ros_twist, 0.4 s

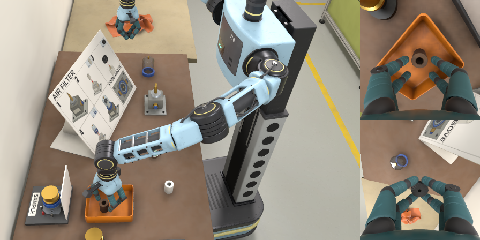R 428 -329 205, 0 0 -100, 100 10 0, 5, tips 20 -10 128, 19 11 129, -19 9 128, -19 -11 129. L 602 347 38, 3 2 -100, 57 -82 0, 41, tips 19 28 131, 19 -29 131, -19 -27 131, -19 27 131. Base. Camera 629 1024 1109, -23 -66 -72, -96 25 8

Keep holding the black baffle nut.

right_twist: {linear: {x: 0.000, y: 0.000, z: 0.000}, angular: {x: 0.00, y: 0.00, z: 0.00}}
right_gripper: {position: 0.000}
right_thumb: {thumb_x: 0.000, thumb_y: 0.000, thumb_z: 0.000}
right_index: {index_x: 0.000, index_y: 0.000, index_z: 0.000}
right_middle: {middle_x: 0.000, middle_y: 0.000, middle_z: 0.000}
right_ring: {ring_x: 0.000, ring_y: 0.000, ring_z: 0.000}
left_twist: {linear: {x: 0.000, y: 0.000, z: 0.053}, angular: {x: 0.00, y: 0.00, z: 0.00}}
left_gripper: {position: 0.040}
left_thumb: {thumb_x: 0.000, thumb_y: 0.000, thumb_z: 0.000}
left_index: {index_x: 0.000, index_y: 0.000, index_z: 0.000}
left_middle: {middle_x: 0.000, middle_y: 0.000, middle_z: 0.000}
left_ring: {ring_x: 0.000, ring_y: 0.000, ring_z: 0.000}
cmd_vel: {linear: {x: 0.000, y: 0.000}, angular: {z: 0.000}}
